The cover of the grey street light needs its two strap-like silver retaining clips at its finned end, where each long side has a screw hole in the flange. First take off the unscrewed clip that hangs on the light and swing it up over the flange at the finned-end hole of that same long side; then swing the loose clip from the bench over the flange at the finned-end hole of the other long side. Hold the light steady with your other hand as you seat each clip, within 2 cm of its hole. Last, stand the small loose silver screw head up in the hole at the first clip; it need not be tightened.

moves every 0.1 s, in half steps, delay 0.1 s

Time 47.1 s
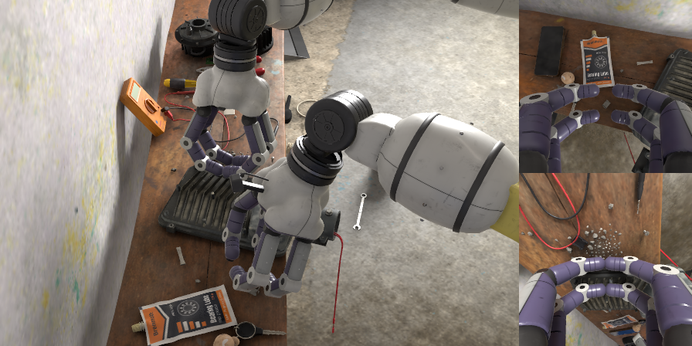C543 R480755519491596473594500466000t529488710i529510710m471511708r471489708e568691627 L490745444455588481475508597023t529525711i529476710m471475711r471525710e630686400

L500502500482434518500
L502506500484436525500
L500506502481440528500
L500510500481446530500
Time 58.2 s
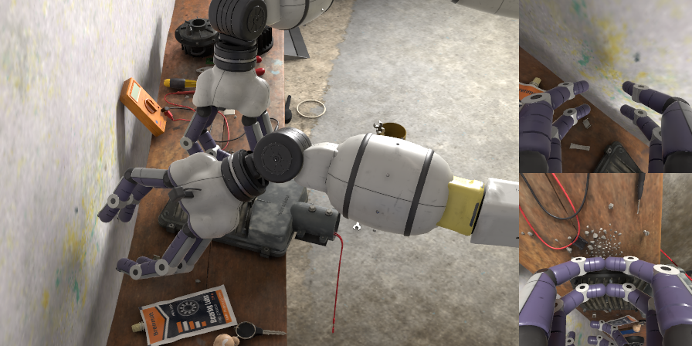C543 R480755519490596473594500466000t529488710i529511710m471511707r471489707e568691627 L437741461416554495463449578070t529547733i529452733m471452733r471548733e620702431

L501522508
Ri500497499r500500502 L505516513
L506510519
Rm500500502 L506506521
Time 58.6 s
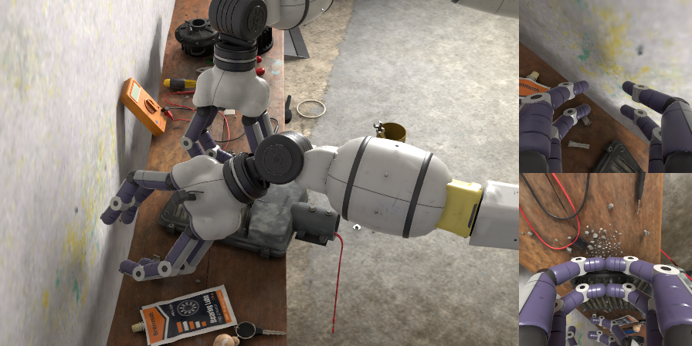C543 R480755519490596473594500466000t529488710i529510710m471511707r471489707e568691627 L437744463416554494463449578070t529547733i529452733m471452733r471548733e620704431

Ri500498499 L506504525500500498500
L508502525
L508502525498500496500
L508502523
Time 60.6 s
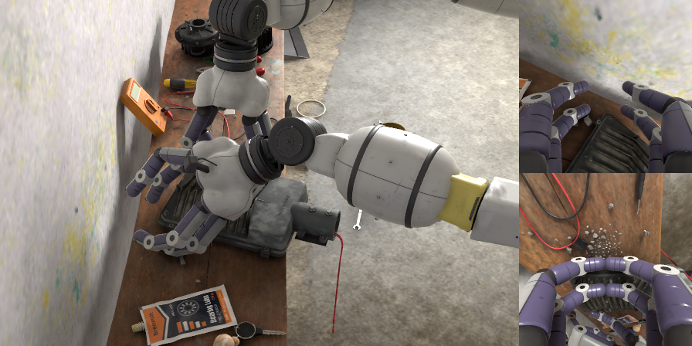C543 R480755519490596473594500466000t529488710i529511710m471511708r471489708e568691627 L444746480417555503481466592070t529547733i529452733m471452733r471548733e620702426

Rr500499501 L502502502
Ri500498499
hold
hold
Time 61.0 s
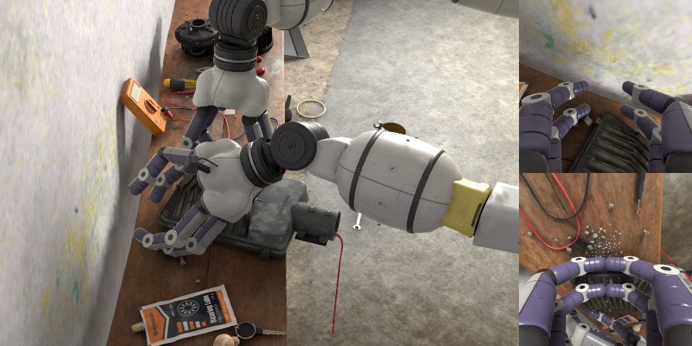C543 R480755519491596473594500466000t529488710i529511710m471511707r471488707e568691627 L445745481416555505484466593070t529547733i529452733m471452733r471548733e621702425

Rm500501502r500500502 L500496500
L502488498500498498500
L510480499504492496500
L518478500511484495500
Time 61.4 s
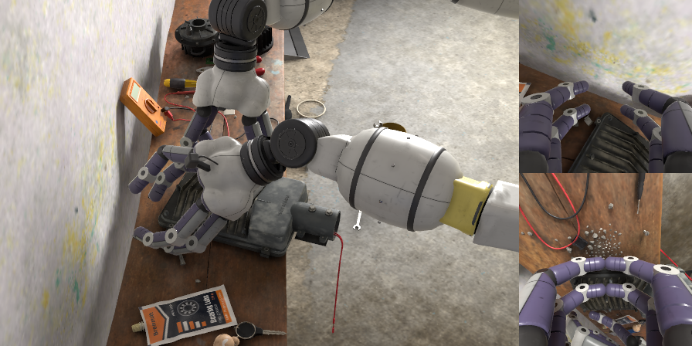C543 R480755519491596473594500466000t529488710i529511710m471511707r471489707e568691627 L445743480417555504481465592070t529547733i529452733m471452733r471548733e621700425

L526486502515476493500
L530498503517472494500
L530512505517474494500
L522524504513478495500
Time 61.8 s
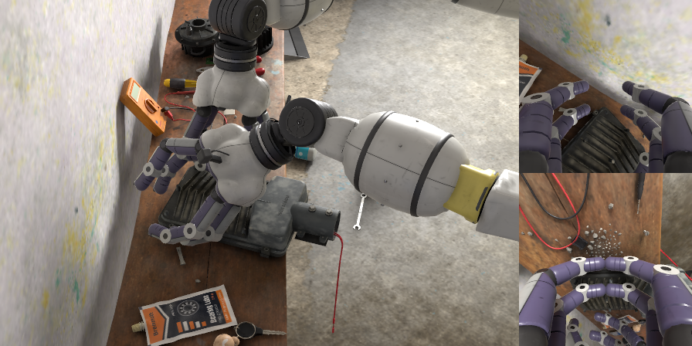C543 R480755519491596473594500466000t529488710i529511710m471511707r471489708e568691627 L451741481418558497466456583070t529548733i529452733m471452733r471548733e621698424

L512526503506486497500
L502522502
L496510502
L492504503
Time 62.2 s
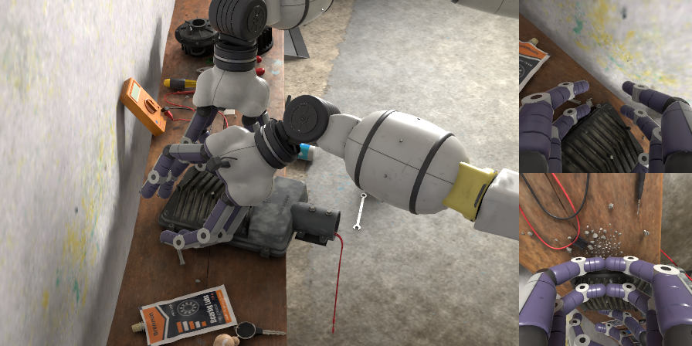C543 R480755519490596473594500466000t529488710i529511710m471511707r471489708e568691627 L453745481420559493459453578070t529548733i529452733m471452733r471548733e621698425

L489502505
L487504505
L487504505
L488502503
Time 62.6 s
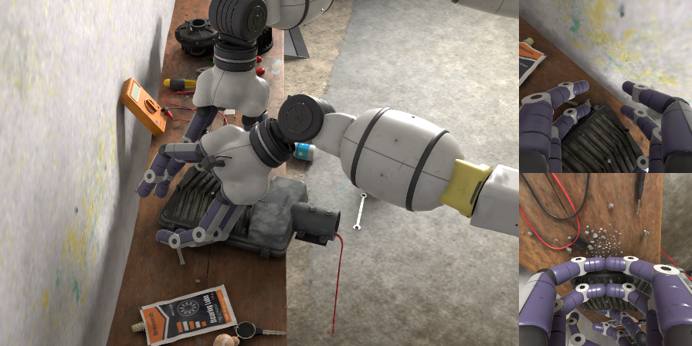C543 R480755519491596473594500466000t529488710i529511710m471511707r471489708e568691627 L451745482420560493459454578070t529548733i529452733m471452733r471548733e620699429

L492502503
L494502503
hold
hold
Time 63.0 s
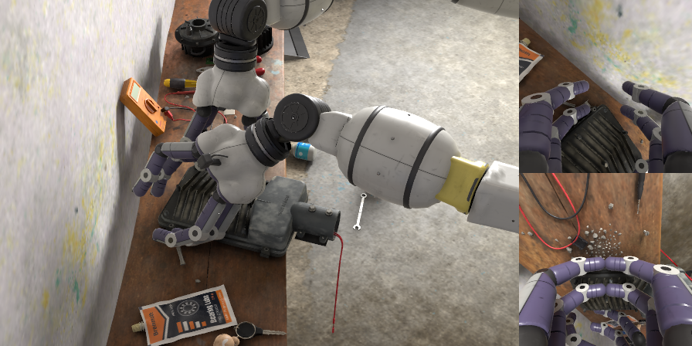C543 R480755519490596473594500466000t529488710i529511710m471511707r471489708e568691627 L449745482420560493459454578070t529548733i529452733m471452733r471548733e620699432

hold
L500494500m500501500
L500486498500502500500
L494478495494512501500
L487478491488522503500
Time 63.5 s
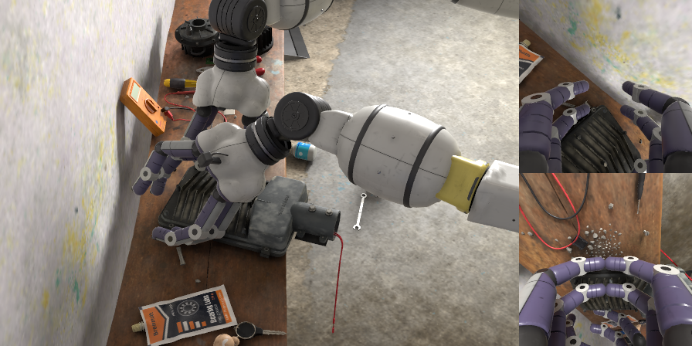C543 R480755519490596473594500466000t529488710i529511710m471511708r471489708e568691627 L449743482420559494460454579070t529548733i529452733m471452733r471548733e620698431

L479490486482530504500
L477506486479534506500
L483524490485526507500
Ri500497499 L490532495493514505500
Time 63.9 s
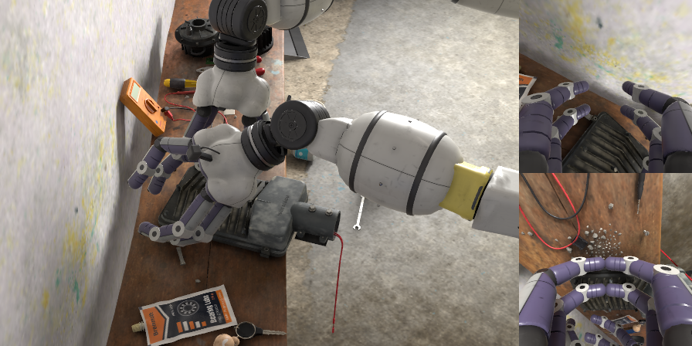C543 R480755519490596473594500466000t529488710i529511710m471511708r471489708e568691627 L446741481418557502477464590070t529548733i529452733m471452733r471548733e621699428

L498528502
L500518504500502502500
Ri500498499 L500508502
hold
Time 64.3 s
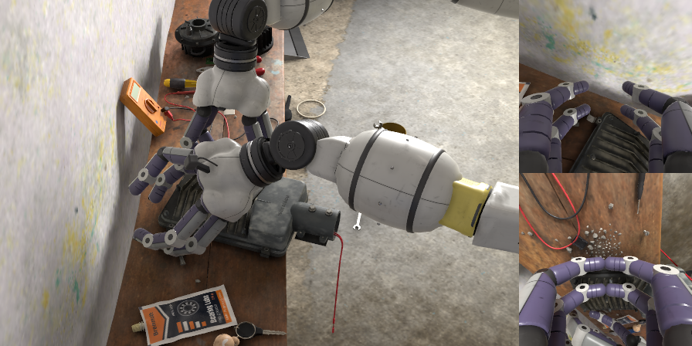C543 R480755519490596473594500466000t529488710i529510710m471511708r471489708e568691627 L445745481417555505484466593070t529548733i529452733m471452733r471548733e621702425

hold
hold
hold
L500502502
L502502502
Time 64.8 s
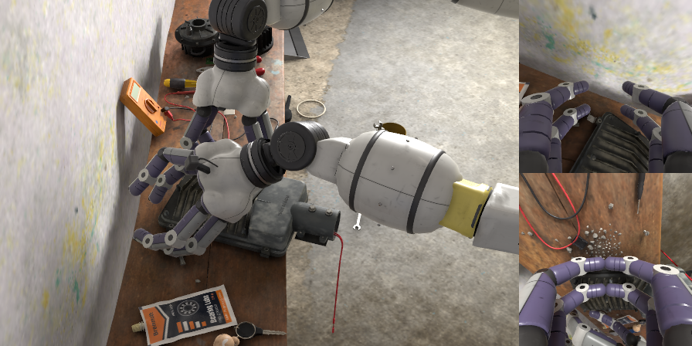C543 R480755519490596473594500466000t529488710i529510710m471511708r471489708e568691627 L445746480417555505484466593070t529548733i529452733m471452733r471548733e621703425

L504502504
hold
L502502504
L502502504
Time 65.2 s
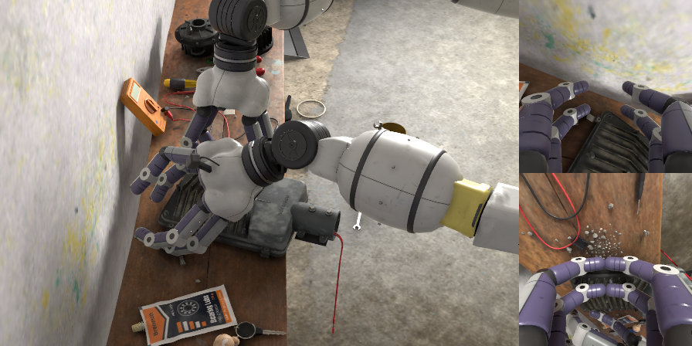C543 R480755519490596473594500466000t529488710i529510710m471511708r471489708e568691627 L445745481417555505484466593070t529548733i529452733m471452733r471548733e621702424

hold
L500504504
L500504504
L501504506
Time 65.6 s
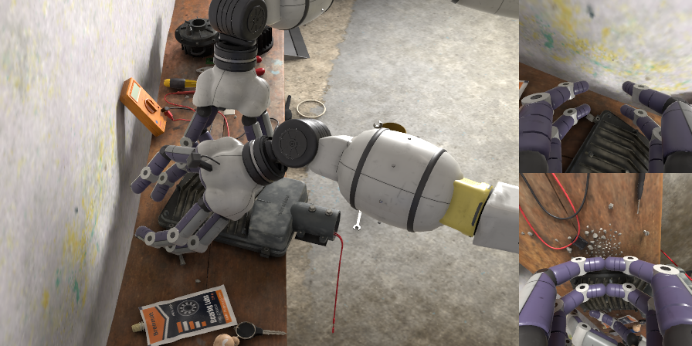C543 R480755519490596473594500466000t529488710i529510710m471511708r471489708e568691627 L445745482417555505484466593070t529548733i529452733m471452733r471548733e621702424

L500502500
Ri500499499 L498502498
hold
hold
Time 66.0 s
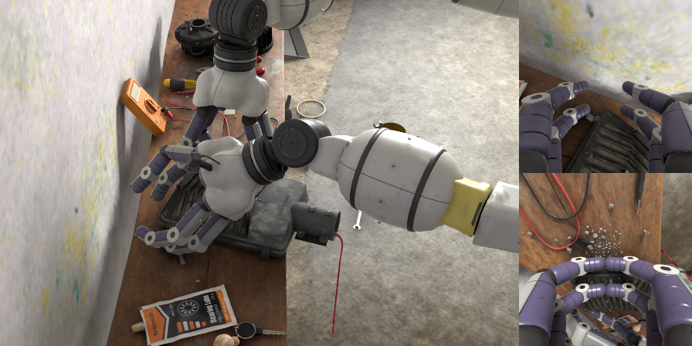C543 R480755519490596473594500466000t529488710i529511710m471511708r471489708e568691627 L445745482417555505484466593070t529548733i529452733m471452733r471548733e621702424

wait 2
Ri500498499 L500502500
L500500502
L500498502m500502499
Rr500499502 L500496504
L502498504
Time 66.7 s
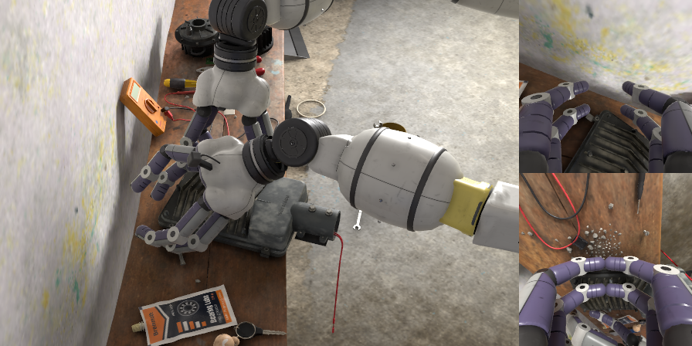C543 R480755519490596473594500466000t529488710i529510710m471511708r471489708e568691627 L446745482417555505484466593070t529548733i529452733m471452733r471548733e621702425

L502498504m500501500
L500498500506498497500
L496498498511496495500
L496496498515494493500m500501500
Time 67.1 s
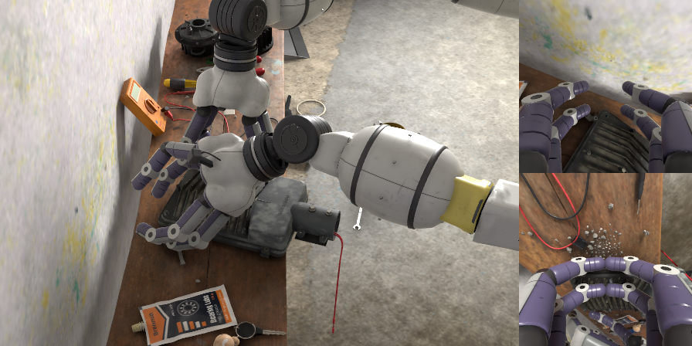C543 R480755519490596473594500466000t529488710i529510710m471511708r471489708e568691627 L446744482417556506482464592070t529548733i529452733m471452732r471548733e621701425

L494496497517492494500
L494496495517490494500
L495498493515490493500
L495498493515492493500
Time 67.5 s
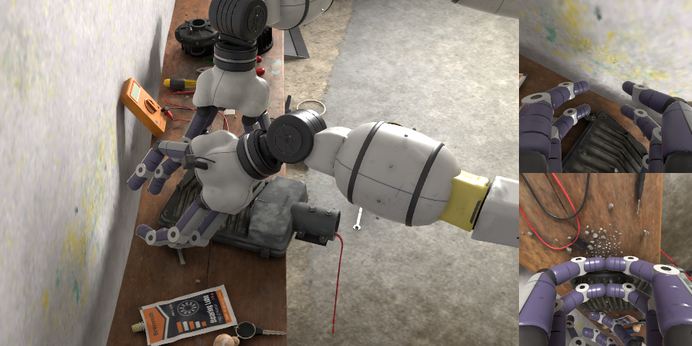C543 R480755519490596473594500466000t529488710i529510710m471511708r471489708e568691627 L445743482419559508477456587070t529548733i529452733m471452732r471548733e620702428

L495498493516492496500
L496500496515492495500
L498500498513494495500
L498500502511494495500
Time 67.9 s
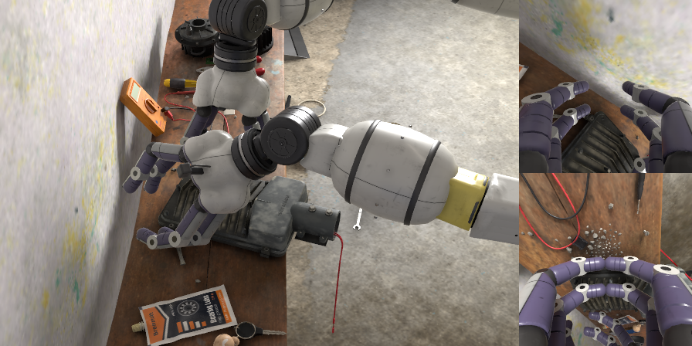C543 R480755519490596473594500466000t529488710i529510710m471511708r471489708e568691627 L444742481422562510469448579070t529548733i529452733m471452732r471548733e620702431

L498502500508494497500m500500501
Lm500499501
L496506496
L497508494
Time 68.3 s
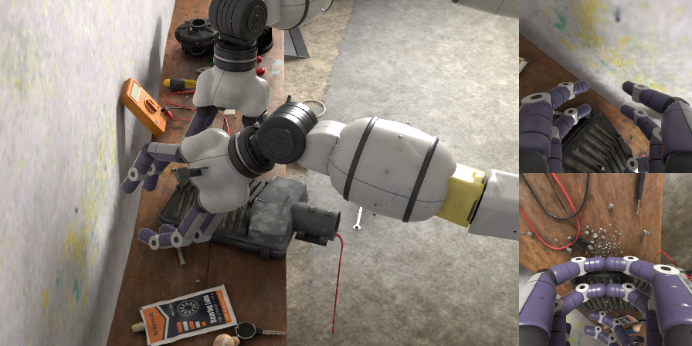C543 R480755519490596473594500466000t529488710i529510710m471511707r471489708e568691627 L444741481423563511466445576070t529548733i529452733m471454733r471548733e620701432

L495510491m500498500
L497510494m500498500
L498510498
L500508500
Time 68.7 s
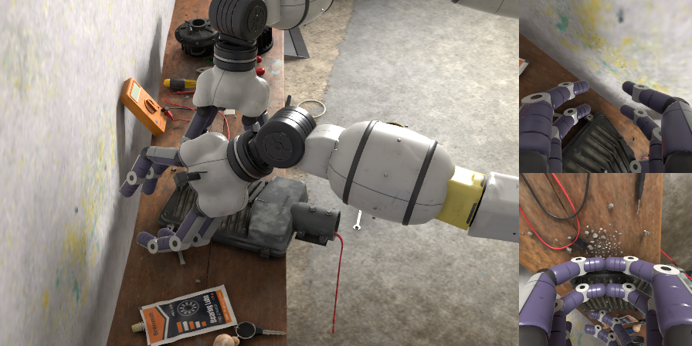C543 R480755519490596473594500466000t529488710i529510710m471511708r471489708e568691627 L444743480423563511466445576070t529548733i529452733m471452733r471548733e620702432

L500508502
L502504504
L501504506
L501500506
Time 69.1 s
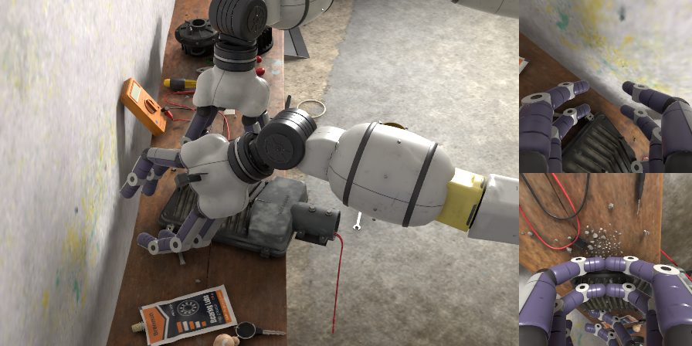C543 R480755519490596473594500466000t529488710i529510710m471511708r471489708e568691627 L444744480423562511466445576070t529548733i529452733m471452733r471548733e620703432

L501500506m500501500
L501500506
L500500504
L500500502
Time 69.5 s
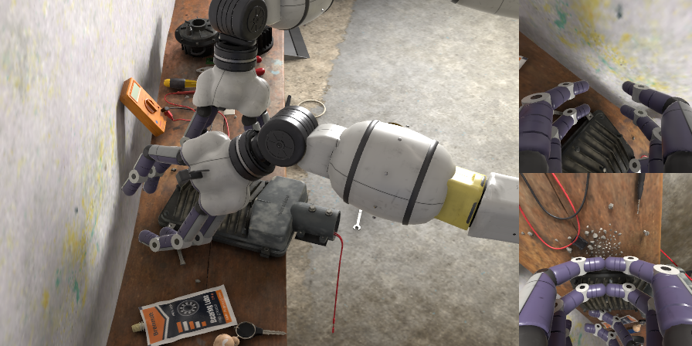C543 R480755519490596473594500466000t529488710i529510710m471511708r471489708e568691627 L444743481423562511466445576070t529548733i529452733m471452733r471548733e620702432

Ri500497499 L502502504
hold
hold
Ri500498499 L500502502
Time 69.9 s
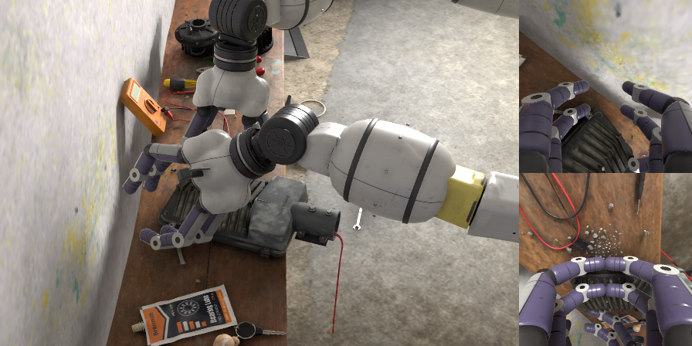C543 R480755519490596473594500466000t529488710i529510710m471511708r471489708e568691627 L445743482423562511466445576070t529548733i529452733m471452733r471548733e620702432

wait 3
Ri500499499m500502502r500498502 L497500492m500501499
R500514502t500497500i500504500m500507503r500493503 L492496481
R502502502t500493500i500509500m500512503r500488503 L489488469
R507486507504500498500t500492500i500510500m500513503r500487503 L487480465
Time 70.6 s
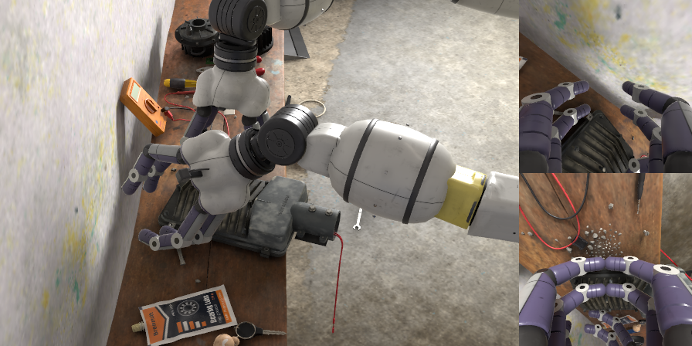C543 R480755519491596473594500466000t529486710i529512710m471512708r471488708e568691627 L444742480423563511466445576070t529548733i529452733m471453732r471548733e620702432

R523466516508500499500i500507500m500510503r500490503 L489468463
R537452530510500497500t500498500m500503501r500497501 L493462465
R551456539513500495500m500499500r500501500e510460523 L497460466
R556476546515500493500t500501500m500498500r500502500 L499470466
